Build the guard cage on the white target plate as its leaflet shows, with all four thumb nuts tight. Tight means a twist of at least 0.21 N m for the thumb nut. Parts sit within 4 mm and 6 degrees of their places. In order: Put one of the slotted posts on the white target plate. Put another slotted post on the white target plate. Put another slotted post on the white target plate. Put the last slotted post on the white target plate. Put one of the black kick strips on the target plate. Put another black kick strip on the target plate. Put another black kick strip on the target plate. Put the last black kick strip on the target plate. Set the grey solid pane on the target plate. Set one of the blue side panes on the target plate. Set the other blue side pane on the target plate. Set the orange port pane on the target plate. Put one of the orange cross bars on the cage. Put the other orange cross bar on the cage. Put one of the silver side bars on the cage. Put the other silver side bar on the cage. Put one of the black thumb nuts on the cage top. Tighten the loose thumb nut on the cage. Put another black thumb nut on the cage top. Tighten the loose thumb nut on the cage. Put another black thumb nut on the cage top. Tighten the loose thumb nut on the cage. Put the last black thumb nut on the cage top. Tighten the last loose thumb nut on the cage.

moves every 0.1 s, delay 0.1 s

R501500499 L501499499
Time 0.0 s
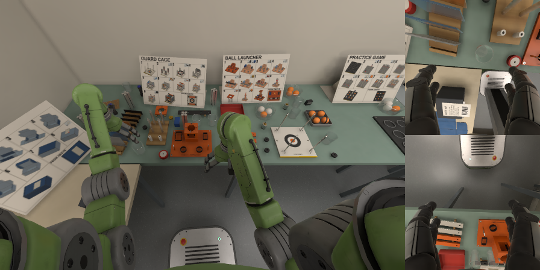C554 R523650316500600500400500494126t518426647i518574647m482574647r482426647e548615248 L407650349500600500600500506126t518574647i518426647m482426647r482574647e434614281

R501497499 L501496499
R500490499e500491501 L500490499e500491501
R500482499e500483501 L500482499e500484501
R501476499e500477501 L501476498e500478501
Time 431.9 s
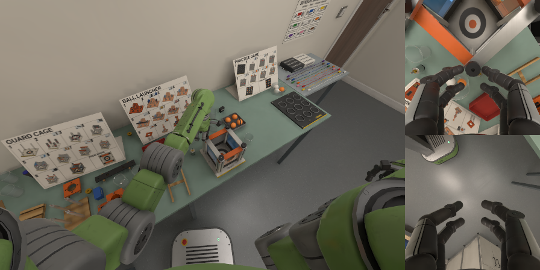C554 R651636289500600500531500595032t518476646i518524647m482524647r482476647e584599259 L501670367500600500482500402031t518524647i518476646m482477646r482523646e472602295

L501499490500443500500
L503499491500443500500
L504499492499443500500
L505499493499443500500
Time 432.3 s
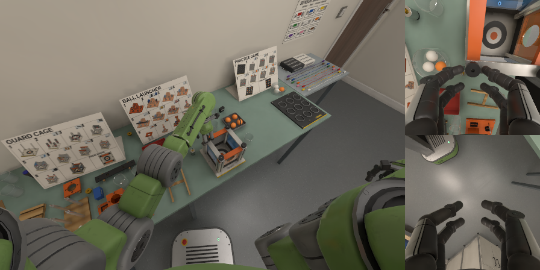C554 R651636289500600500531500595032t518476646i518524647m482524647r482476647e584599260 L502670363500600500563500423031t518524647i518476646m482477646r482523646e472599292

L507499494500443500500
L508499496500443500500
L507499498500447500500
L504499499500467500500
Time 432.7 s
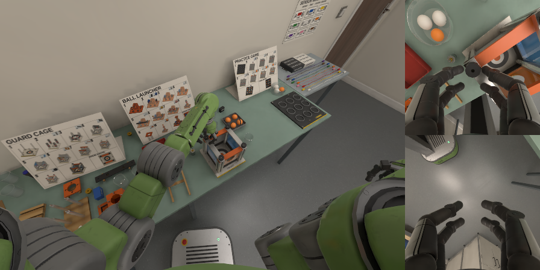C554 R651636289500600500531500595032t518476646i518524647m482524647r482476647e584599260 L506670362500600500600500497031t518524647i518476646m482477646r482523646e474596292

L501499499500488500500
hold
Le499523497
hold
hold
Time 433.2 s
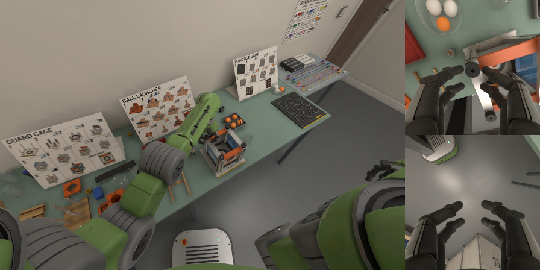C554 R651636289500600500531500595032t518476646i518524647m482524647r482476647e584599259 L506670362500600500599500517031t518524647i518476646m482477646r482523646e474596292

Lt500497500i500502500m500502500r500498500e500504500
L499500498500501500500t500495500i500505500m500504500r500496500
L499500498500503500500t500495500r500496500
L499499499501504500500t500499500i500505500m500504500r500495500
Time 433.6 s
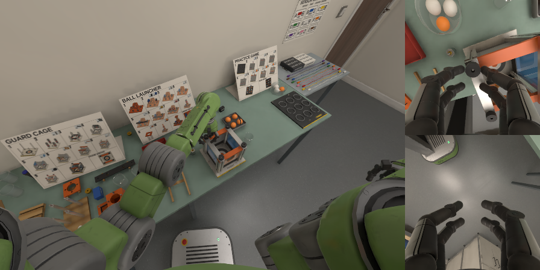C554 R651635289500600500531500595032t518476646i518524647m482524647r482476647e584599259 L506669362500600500599500515026t518521647i518479647m482479646r482521646e474596292

L497499498500508500500t500501500i500500499m500504500r500496500
L496499498500513500500m500504500r500496500
L495499499500523500500t500493498i500507498m500505498r500495498
L494499500500533500500t500483494i500521492m500517492r500482492
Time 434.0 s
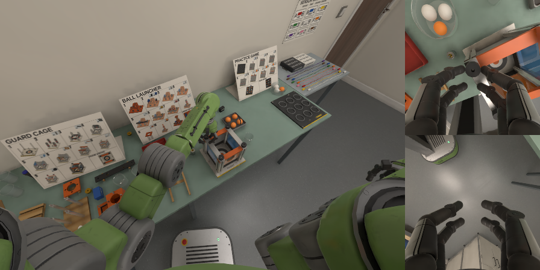C554 R651635289500600500531500595032t518476646i518524647m482524647r482476647e584599260 L506669361500600500600500499027t518522647i518479646m482484646r482516646e474597291

L492499501500543500500t500476489i500532485m500528485r500472485
L491499502500551500500t500476488i500533483m500525486r500475485
L492499504500554499500t500477490i500532485m500518491r500482491
L493499506500555499500t500479491i500530487m500515493r500484493
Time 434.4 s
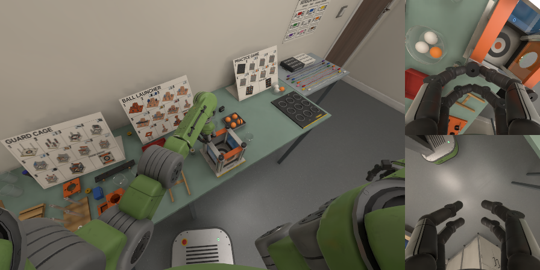C554 R651635289500600500531500595032t518476646i518524647m482524647r482476647e584599259 L503669362500600500577500436020t519518646i518482645m482495641r482505641e472599291

L494499506501555500500i500529487m500514493r500485493
L496499507501554500500t500480492i500527488m500513494r500486493
L498499507500554500500t500482493i500525489m500512495r500488494
L500499507500555500500i500524490m500511495r500490495
